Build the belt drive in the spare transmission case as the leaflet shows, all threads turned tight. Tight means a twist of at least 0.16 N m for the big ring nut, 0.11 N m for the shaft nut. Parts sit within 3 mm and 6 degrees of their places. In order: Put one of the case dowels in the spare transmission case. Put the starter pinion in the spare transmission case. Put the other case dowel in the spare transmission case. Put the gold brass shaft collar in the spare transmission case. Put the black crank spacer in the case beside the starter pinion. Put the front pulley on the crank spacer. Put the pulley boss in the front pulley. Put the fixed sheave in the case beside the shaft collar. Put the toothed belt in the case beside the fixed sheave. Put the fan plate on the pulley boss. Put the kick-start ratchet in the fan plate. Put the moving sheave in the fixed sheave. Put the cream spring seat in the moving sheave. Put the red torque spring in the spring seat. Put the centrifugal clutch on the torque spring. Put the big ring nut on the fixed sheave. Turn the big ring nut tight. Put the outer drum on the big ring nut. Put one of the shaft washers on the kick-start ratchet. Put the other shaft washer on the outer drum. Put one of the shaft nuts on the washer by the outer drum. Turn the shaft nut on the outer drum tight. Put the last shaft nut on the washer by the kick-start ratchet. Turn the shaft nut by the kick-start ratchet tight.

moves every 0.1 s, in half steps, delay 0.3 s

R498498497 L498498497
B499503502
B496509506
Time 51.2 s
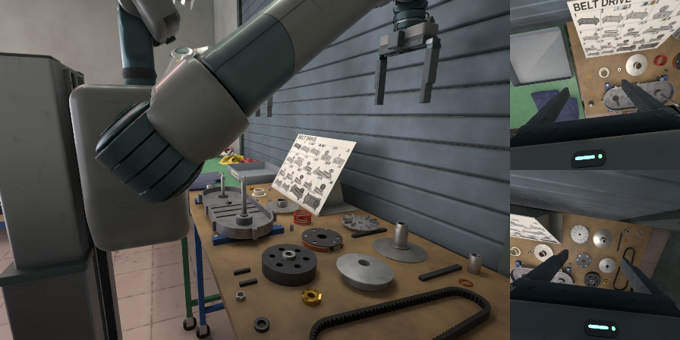C513 R593499426500600500536500407128e545449357 L506508553500600500536500407128e424452531

B492518512
B487528518
B483537523
B480545529
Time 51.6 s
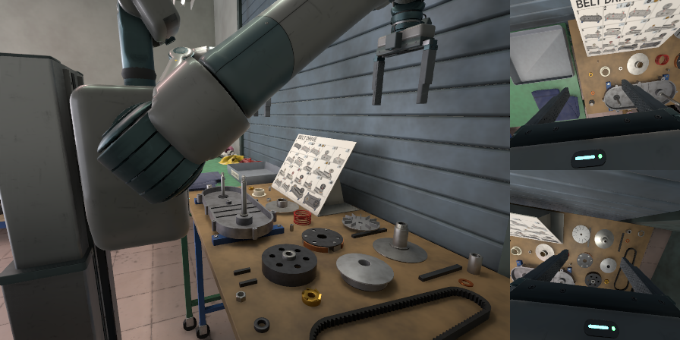C513 R592499429500600500537500407128e544449360 L503508555500600500537500407128e422452533

B477550533
B475554535
B473557537
B472559539
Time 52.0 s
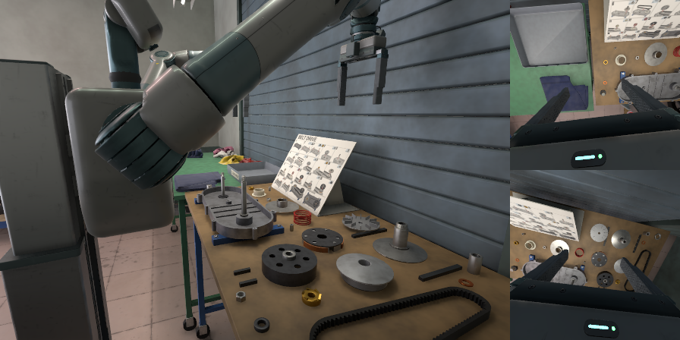C513 R573499456500600500544500410128e533449379 L475508575500600500544500410128e400452543

B470561541
B469562539
B471560538
B474555536
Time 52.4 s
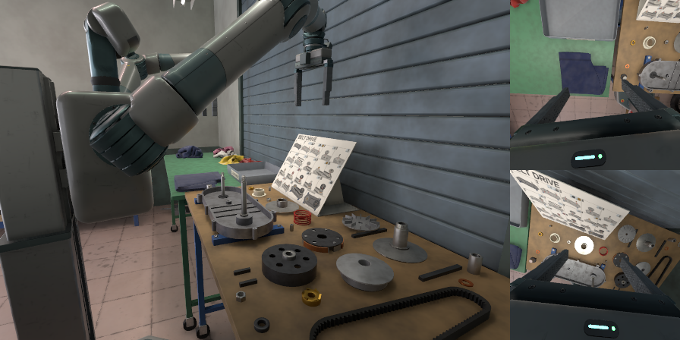C513 R543498492500600500554500416128e513448410 L432508598500600500554500416128e361452558

B476549534
B479543530
B483537526
B488529520
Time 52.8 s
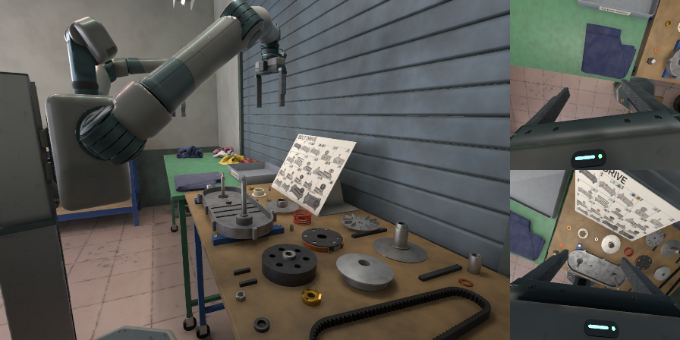C513 R513498520500600500562500422128e488446435 L391508614500600500562499422128e318452567

B492521514
B495512508
hold
hold
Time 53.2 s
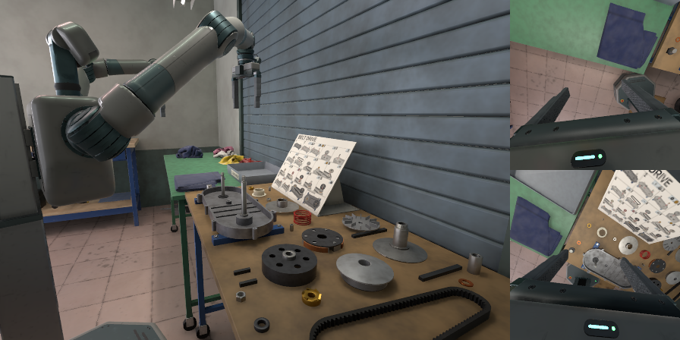C513 R486499540500600499569499427128e471447453 L358508624500600499569499427128e291451571

hold
hold
hold
hold
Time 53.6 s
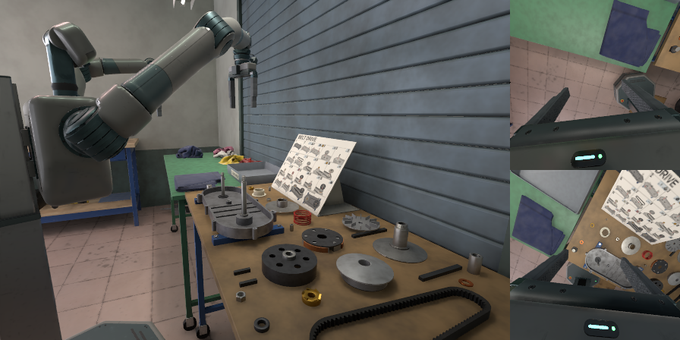C513 R485498541500600500569500428128e467447456 L355507624500600500569500428128e286451571

hold
R502502492
hold
hold
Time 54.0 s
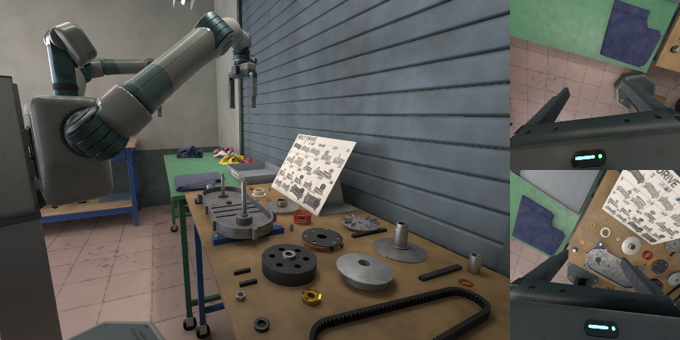C513 R484498542500600500569500428128e467447456 L354508625500600500570500428128e286452571

hold
hold
R508526498500504500492
R519554500500508500478
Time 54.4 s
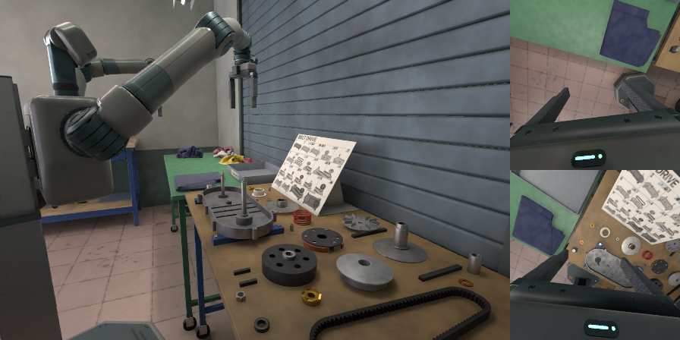C513 R484498541500600500569500428128e467447456 L355508624500600500569500428128e286452571

R534586505500512500500
R541606510500514500487
R546618510500516500500e526566543
R547624511502518499486e523568545
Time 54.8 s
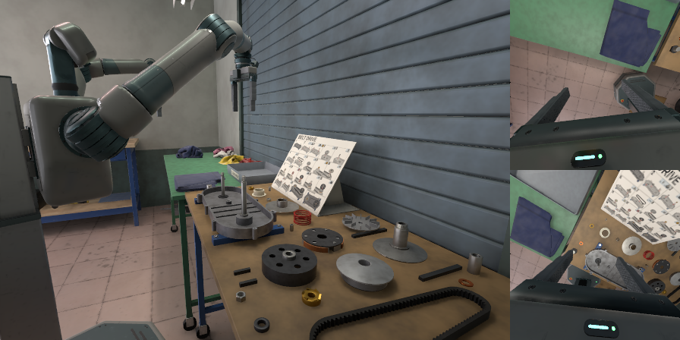C513 R486503542500600500567500426106e469448456 L354508624500600500569500428128e286452571

R547624511502518499500e528578546
R547624511502518499486e533592546
R547624511502518499500
R548624510502518499486
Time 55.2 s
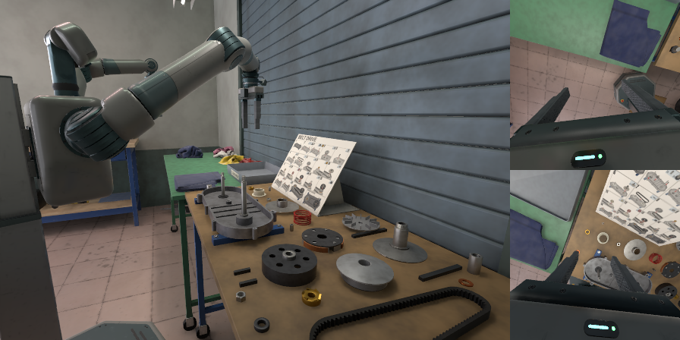C513 R494524545500600500560500420079e475456458 L355508624500600500569500428128e286452571

R547622511502518499500 L500500496
R547622511500518500486
R547624511500518500500
R547624511502518499489
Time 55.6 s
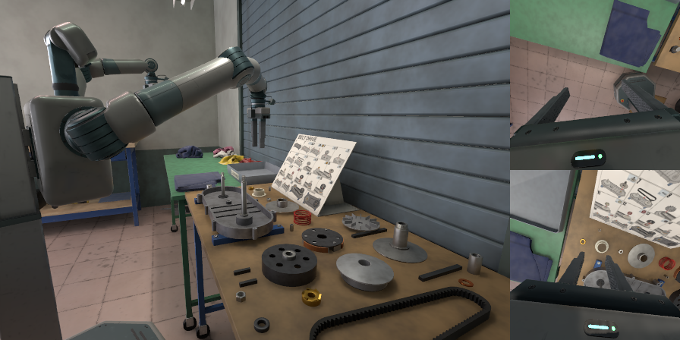C513 R501542547500600500552500415051e481469461 L354508624500600500569500428128e286452571

R544622511502518499500
R539616507502516499500
R525600503
R513580499
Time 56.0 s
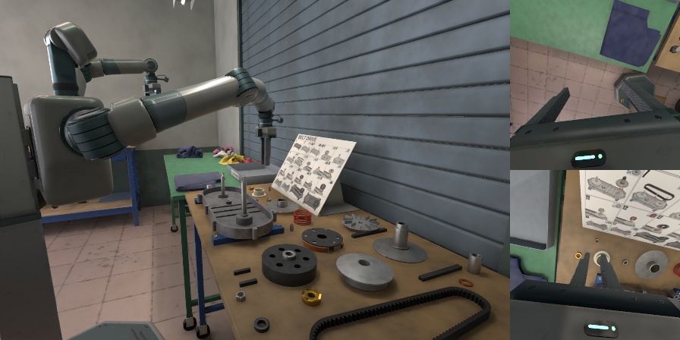C513 R510566550500600500541500409026e485483466 L354508624500600500569500428128e286452571

R505556497
R499536494
R497522495
R499514494
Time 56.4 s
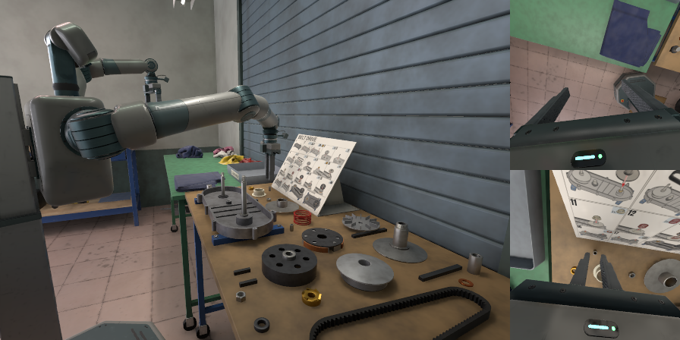C513 R515583552499600500536500407026e486496470 L354508624500600500569500428128e286452571

hold
hold
hold
hold
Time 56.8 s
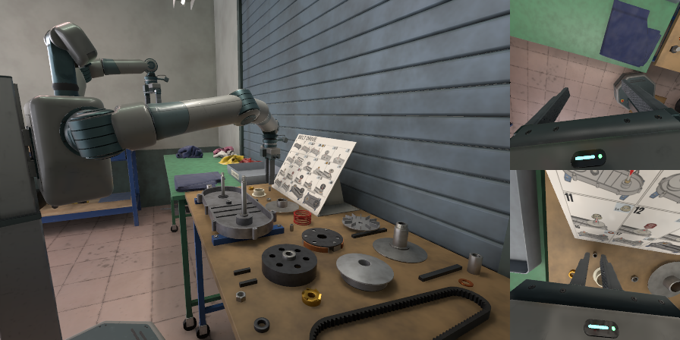C513 R515587552500600500536500407026e486499470 L354508624500600500569500428128e286452571

hold
hold
R498500492
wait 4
R500514496
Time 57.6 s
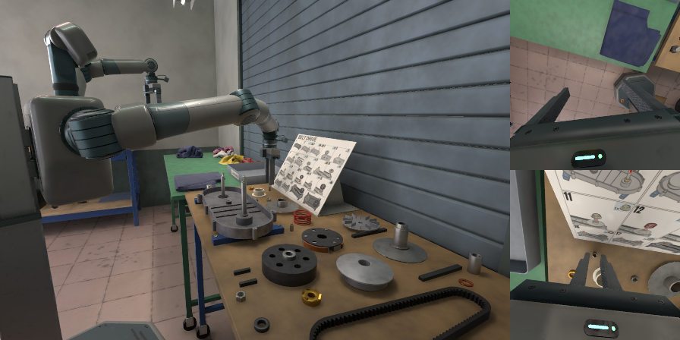C513 R515587551500600500536500407026e487499470 L354508624500600500569500428128e286452571

R500528496
R500532496
R500526496
R499518494
R497512495
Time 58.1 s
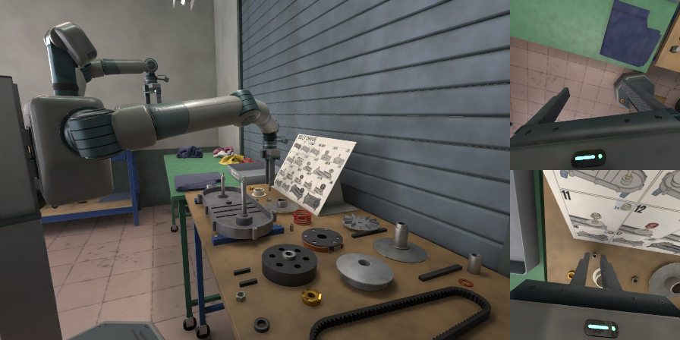C513 R515588551500600500536500407026e487500470 L354508624500600500569500428128e286452571

hold
hold
hold
R499500494500500500474
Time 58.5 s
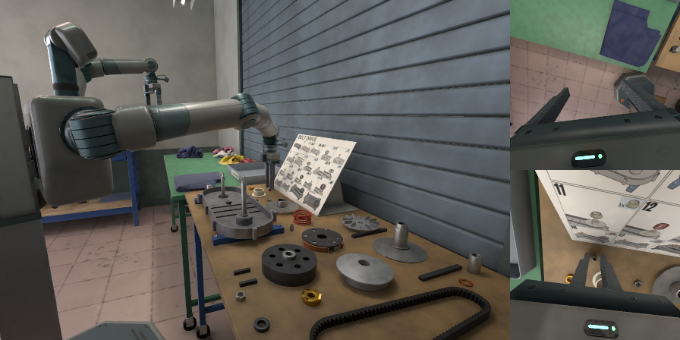C513 R515593551500600500536500407026e487502471 L354508624500600500569500428128e286452571

hold
hold
hold
hold
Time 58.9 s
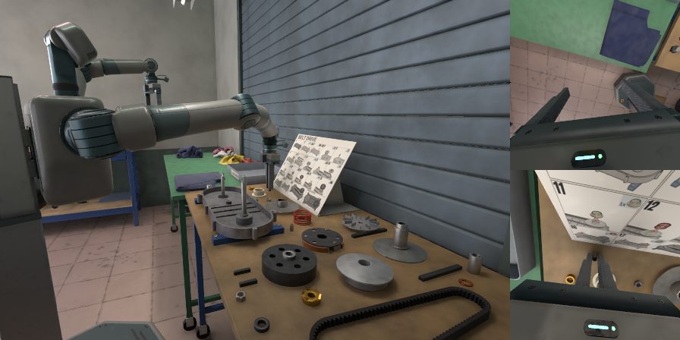C513 R515593552500600500536500407014e487503471 L354508624500600500569500428128e286452571

hold
R500472496
R498444492
R487410487
R471396476
R446402458
R423422439
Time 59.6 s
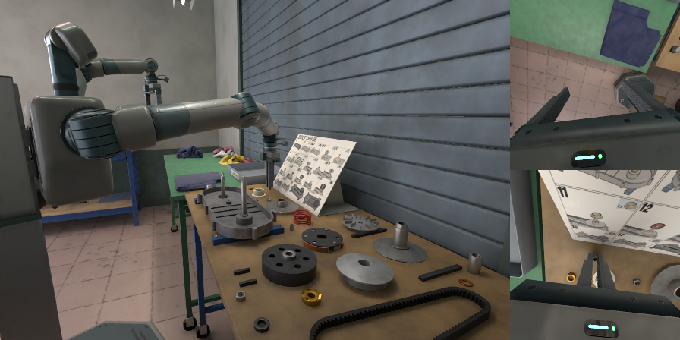C513 R515591552500600500536500407010e487500470 L354508624500600500569500428128e286452571

R406442426500500500500e505422447
R397452420
R396456418
R393460418
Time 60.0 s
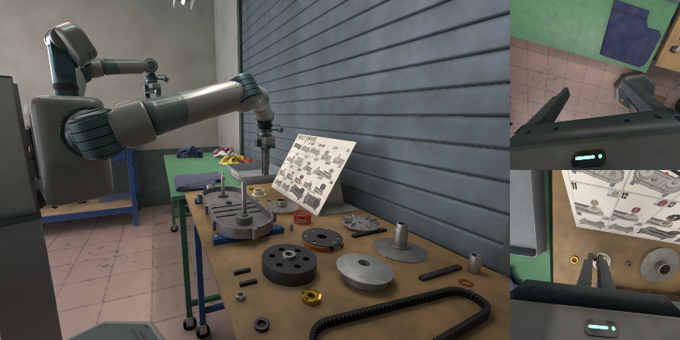C513 R509574547500600500536500407010e489486461 L354508624500600500569500428128e286452571

R393460418e489444462
R394460419e483444468
R394460419e481446472
R394460419e480450475
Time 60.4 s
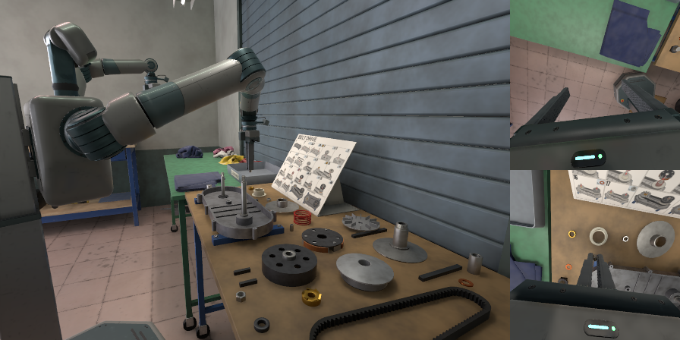C513 R490565533501600501536500407010e490471448 L354508624500600500569500428128e286452571

R393460418e476452477
R393460418e473454479
R393468418e472456484
R394480419e473462493
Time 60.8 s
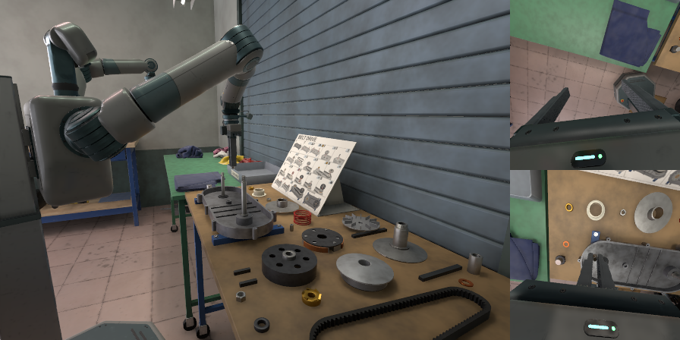C513 R474559522501600501536501407010e488460438 L354508624500600500569500428128e286452571

R403518426e478478514
R418558438e485498540
R445594456e496522563
R469612477e506542579
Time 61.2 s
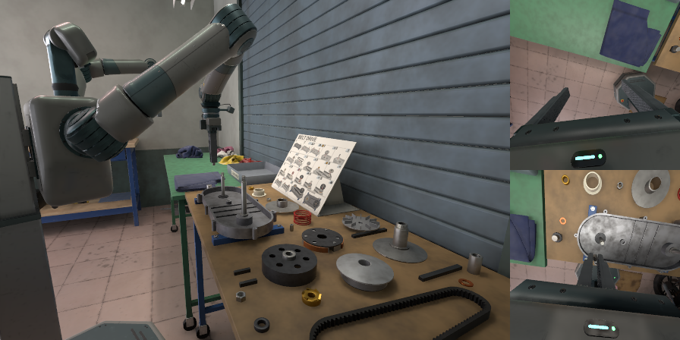C513 R453552506501600501536500407010e483450431 L354508624500600500569500428128e286452571

R487606487
R494588494e518558564
R497560495e521556546
R500540496e521552534
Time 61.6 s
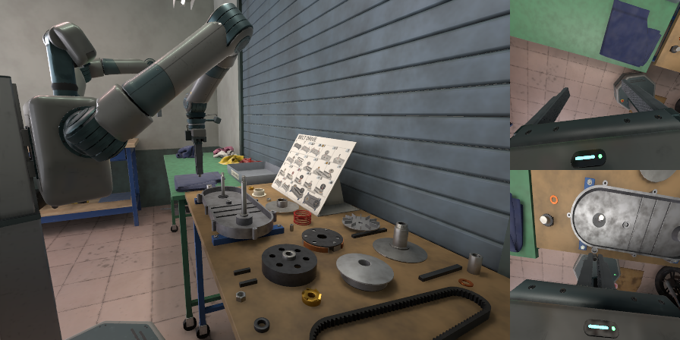C513 R442565499501600500536500407010e482451436 L354508624500600500569500428128e286452571

R501524497e514538527
R501514497
R501508497
hold
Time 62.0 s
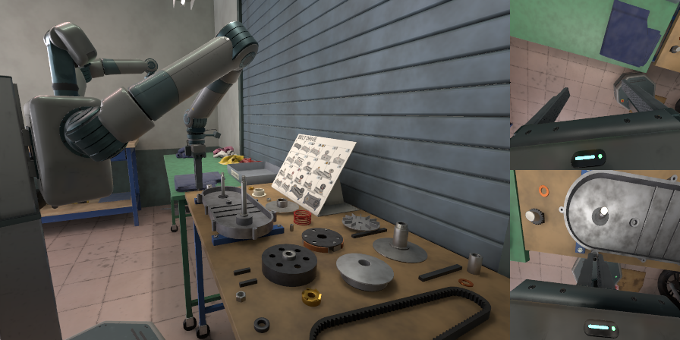C513 R442577498500600500536500407010e485459442 L354508624500600500569500428128e286452571

hold
hold
hold
hold
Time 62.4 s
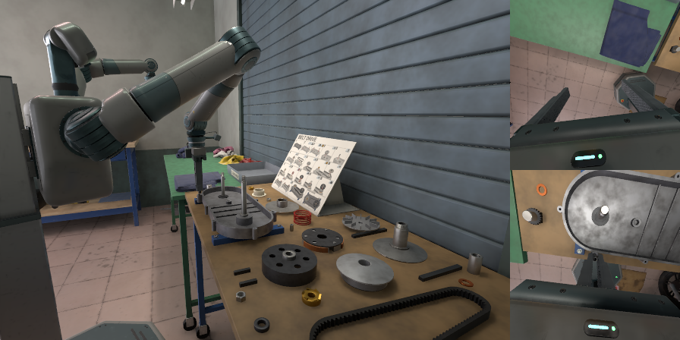C513 R442579498500600500536500407010e486461443 L354508624500600500569500428128e286452571

R501502497
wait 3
R499504498
R499508498
R499512498
R500514496
R500514496
R500516496
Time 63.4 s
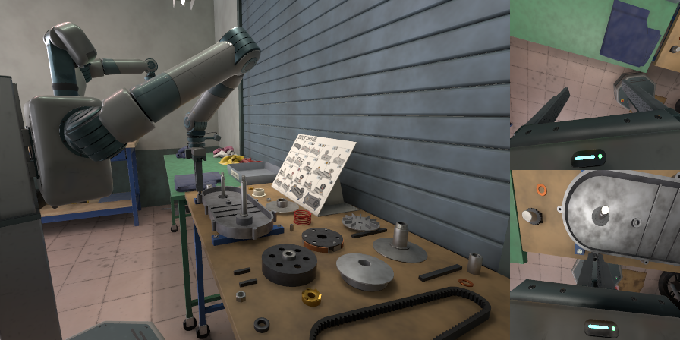C513 R442579498500600500536500407010e486461443 L354508624500600500569500428128e286452571

R501518497
hold
hold
hold
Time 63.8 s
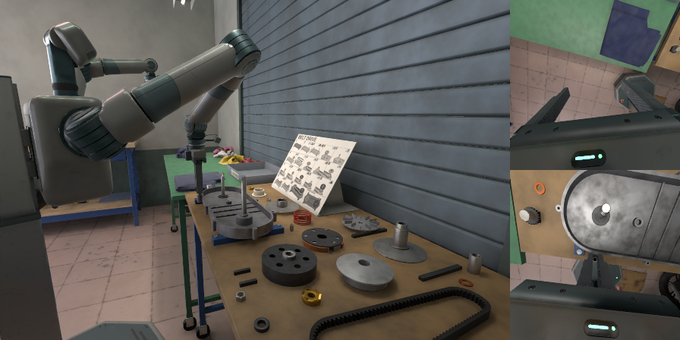C513 R442581498500600500536500407010e487463445 L354508624500600500569500428128e286452571

R500500496
hold
hold
hold
R501500497500500500510
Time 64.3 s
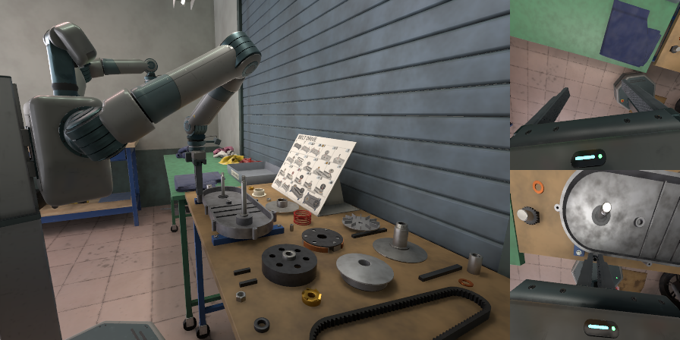C513 R442583498500600500536500407010e487463445 L354508624500600500569500428128e286452571

R501502497500500500508
hold
hold
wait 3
R498500497
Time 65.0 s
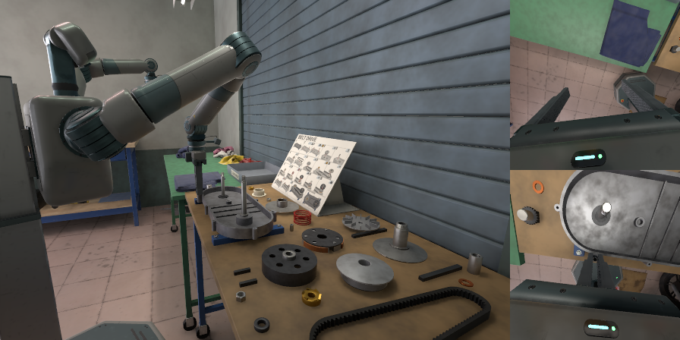C513 R442583498500600500536500407010e487464445 L354508624500600500569500428128e286452571

hold
hold
hold
R501474497
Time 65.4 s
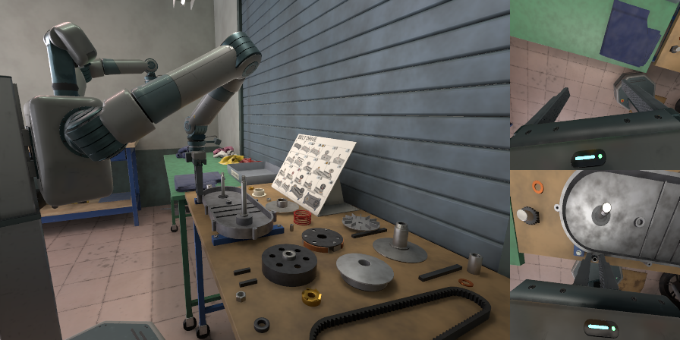C513 R442583498500600500536500407018e487464445 L354508624500600500569500428128e286452571

R501450506500500500504
R503444540
R503456578500502500505e476500550
R502474611e468516583
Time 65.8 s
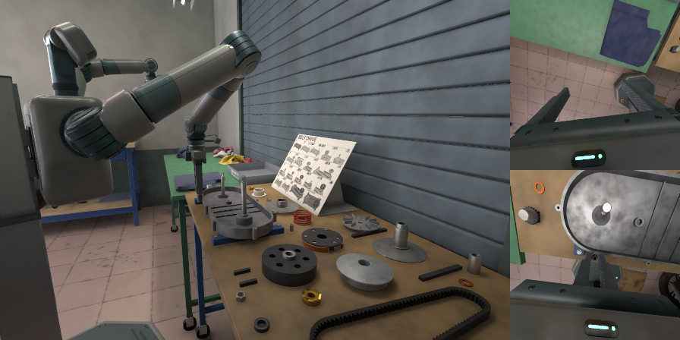C513 R442580498500600500536500407020e487463445 L354508624500600500569500428128e286452571

R502488630500500500505e464530599
R502496634e464544606
R502500634502500499505e461550606
R503502632e459554605
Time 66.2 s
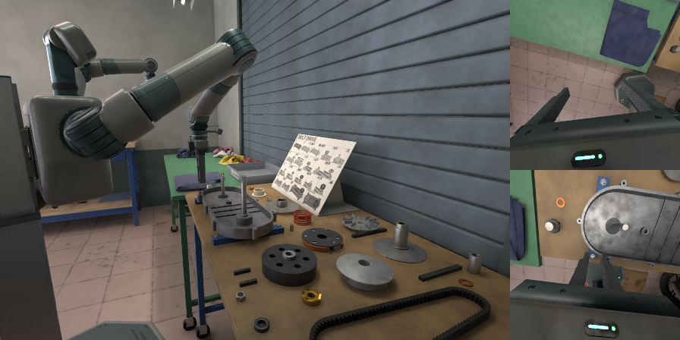C513 R442573512500600500535500406033e484461448 L354508624500600500569500428128e286452571

R502510623e457560602
R501528591e467560584
R502548553503500501500e479558565
R503548520
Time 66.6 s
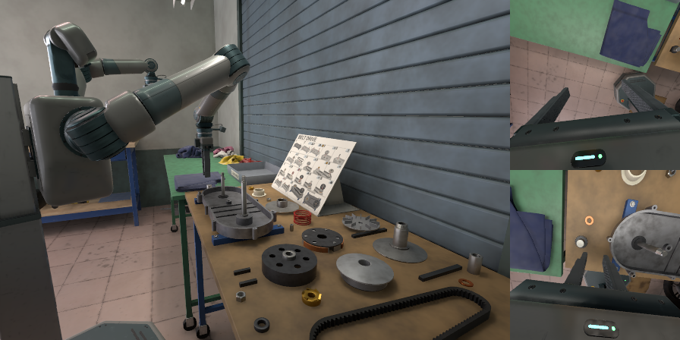C513 R443573536500600499535499406037e478467463 L354508624500600500569500428128e286452571

R502540503
R501524497
R500516496
hold
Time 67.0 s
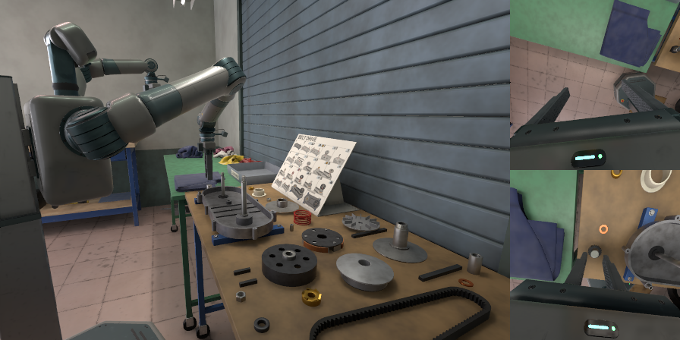C513 R443580546500600500535500406037e475474473 L354508624500600500569500428128e286451571

hold
hold
hold
R498520497
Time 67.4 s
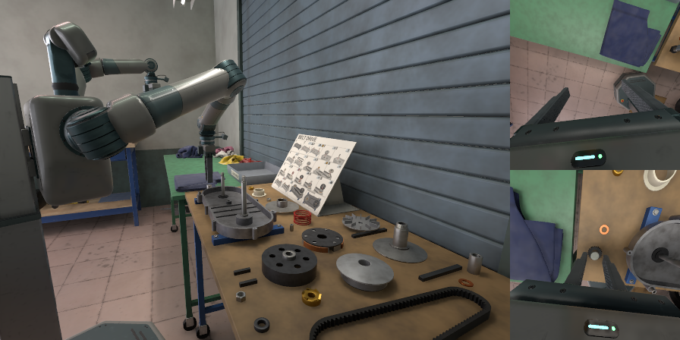C513 R443582546500600500535500406037e475476474 L354508624500600500569500428128e286451571

R498538497
R498544497
R500536496
R500524496
R500514496
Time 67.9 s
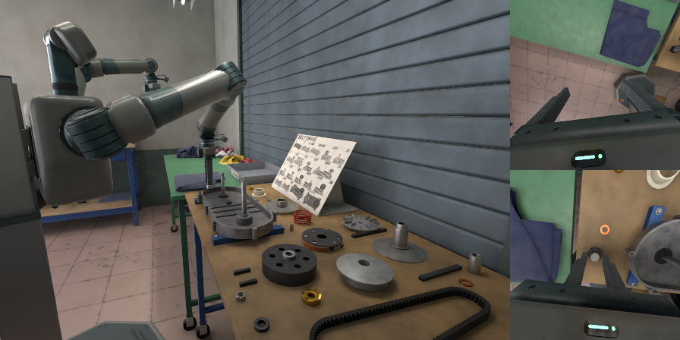C513 R443586546500600500535500406037e475477474 L354508624500600500569500428128e286451571

hold
R499504498
hold
R501502497500500500462
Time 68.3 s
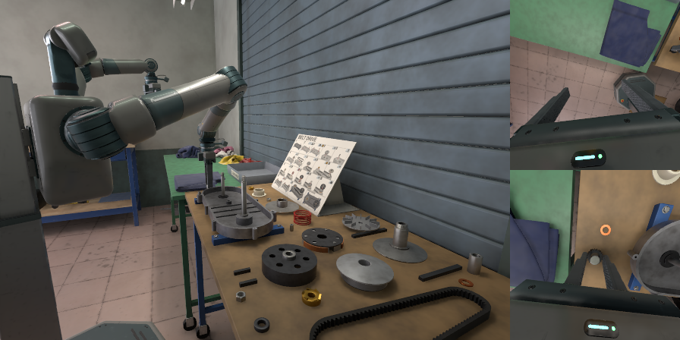C513 R443590546500600500535500406037e476480476 L354508624500600500569500428128e286451571

hold
hold
hold
hold
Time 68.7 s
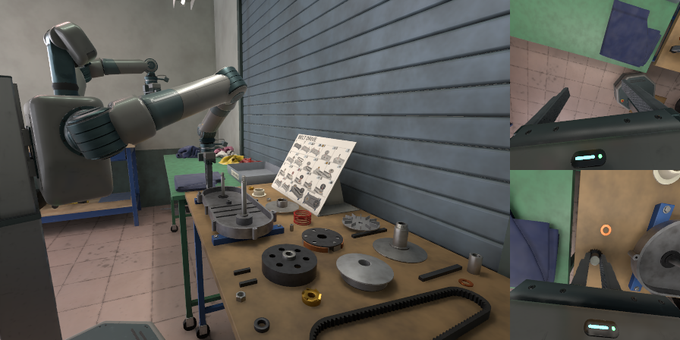C513 R443590546500600500535500406023e475480476 L354508624500600500569500428128e286451571

hold
R500472496
R500442496
R500404496e486460492
R503382489e485448483
R509372473e494442466
R520378453e506446452
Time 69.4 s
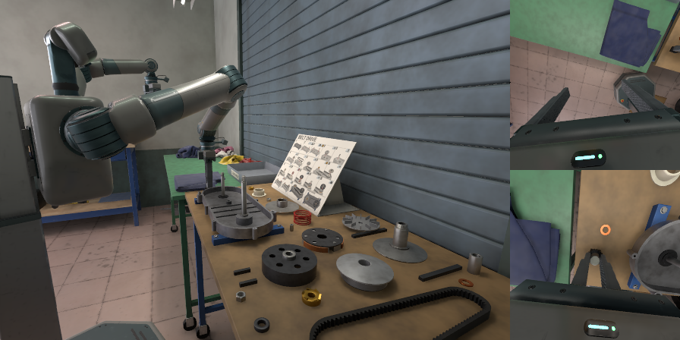C513 R443587546500600500535500406023e476478475 L354508625500600500569500428128e286451571

R535398427e520452434
R546418406
R553438390
R557450383
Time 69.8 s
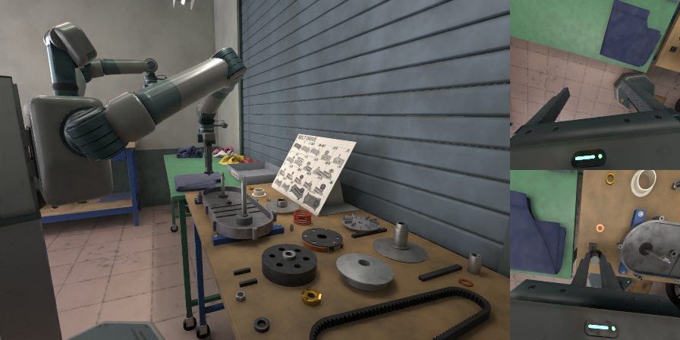C513 R444569544500600500535500406023e476466466 L354508624500600500569500428128e286452571

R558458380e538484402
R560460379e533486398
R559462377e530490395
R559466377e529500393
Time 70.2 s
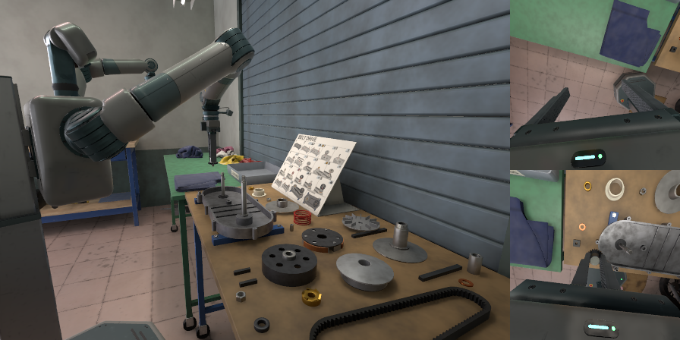C513 R451555528500600501535501406023e483459447 L354508624500600500569500428128e286452571

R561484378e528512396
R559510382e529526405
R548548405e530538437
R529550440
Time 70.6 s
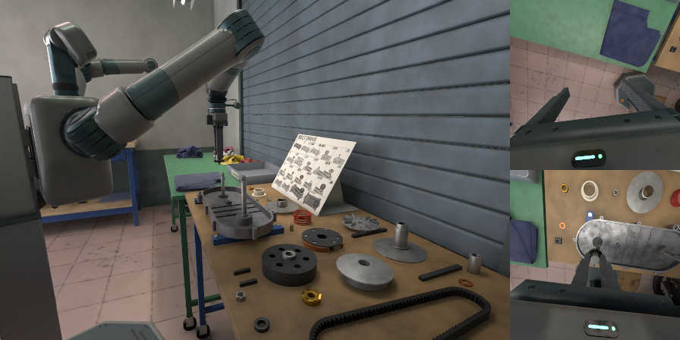C513 R463547505500600501535501406014e489456424 L354508624500600500569500428128e286452571

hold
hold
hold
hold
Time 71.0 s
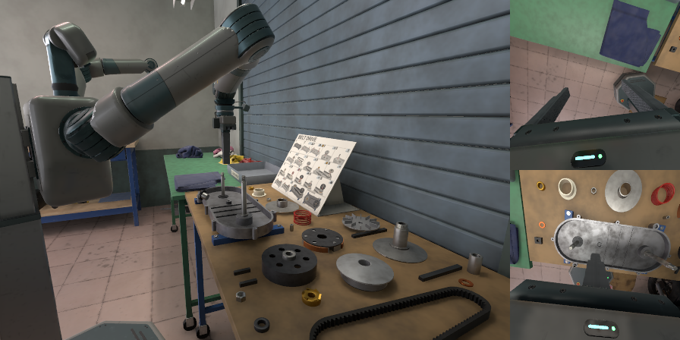C513 R471552489500600501535501406000e494461407 L354508624500600500569500428128e286452571

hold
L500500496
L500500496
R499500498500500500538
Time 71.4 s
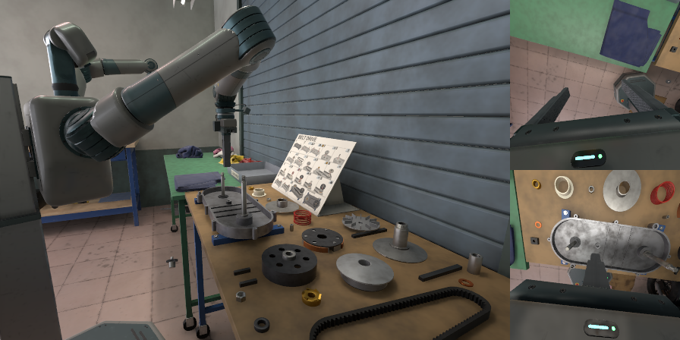C513 R471553488500600500535500406000e494462407 L354508625500600500569500428128e286452571

hold
hold
R500502496
hold
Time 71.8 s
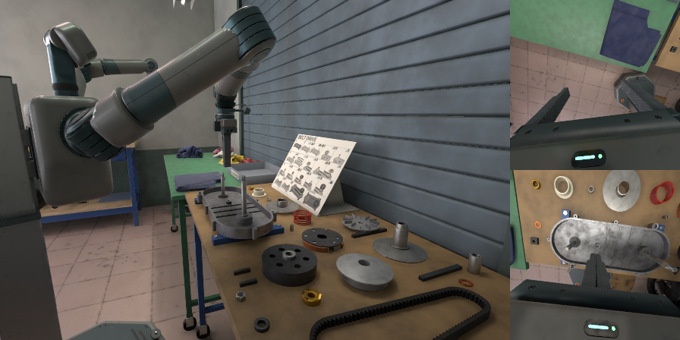C513 R471553488500600500535500406000e494462407 L354508624500600500569500428128e286452571

hold
hold
hold
hold
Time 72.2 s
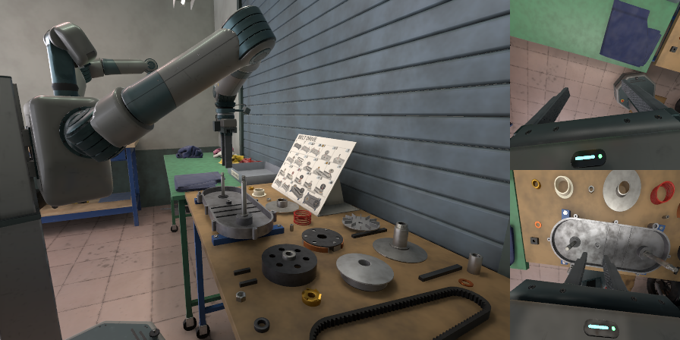C513 R471553488500600500535500406038e494462407 L354508624500600500569500428128e286452571

L495500496
L489502497
L480504498501498502500
L471504499501496502500
L463506497501496502500e490510504
L454510498501496502500e484510500
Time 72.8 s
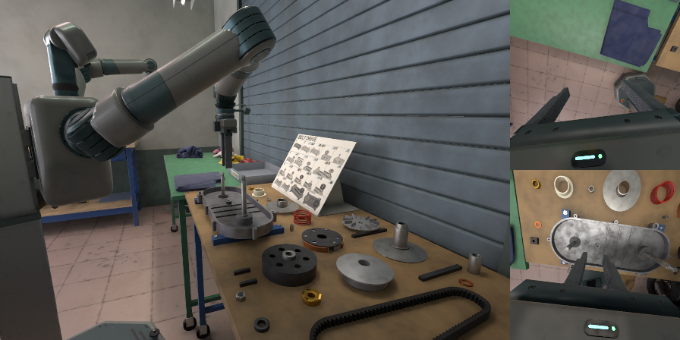C513 R471553488500600500535500406038e494462407 L353508625500600500569500428128e285452571

L447514497501494502500e478512499
L440516497501494502500e471518499
L434520496501494502500e467522499
L430526493499494503500e464524499
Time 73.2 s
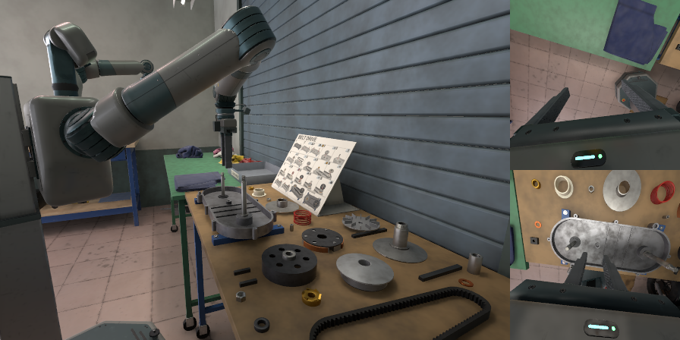C513 R471553488500600500535500406038e494462407 L348509625499600500571501430128e281453570

L427532491499494503500e460528499
L424538488499494503500e457532498
L425544485497494502500e454538498
L426552482e454542498
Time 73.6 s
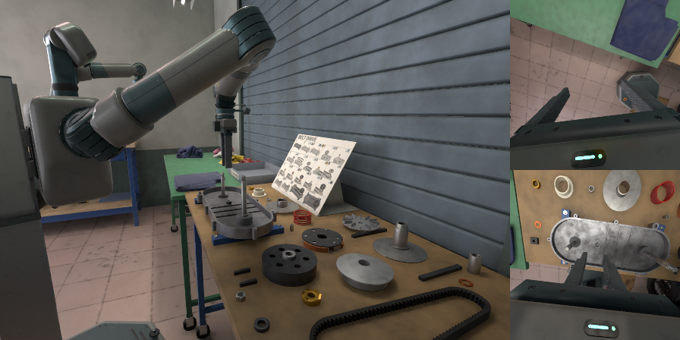C513 R471553488500600500535500406038e494462407 L335514625498600501574502433128e272456568

L430558477496496500500e458546500
L435564474494498501500e455554499
L442570470494500501500e459558502
L450576467494502501500e461562505
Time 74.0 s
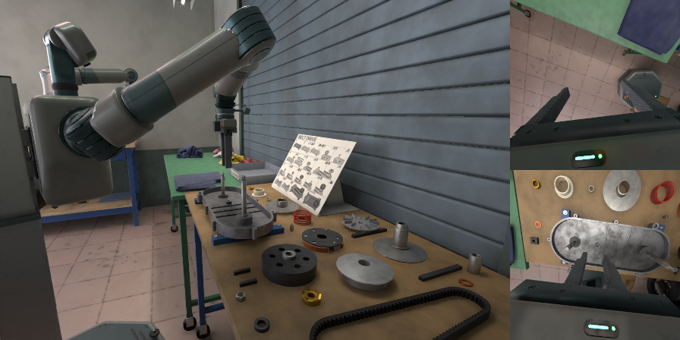C513 R471553488500600500535500406038e495462407 L322522623498600499576501435128e262462565

L460582461493504500500e464566506
L471584459492506498500e469570510
L483586457492510498500e473578514
L493586455492512498500e481580519
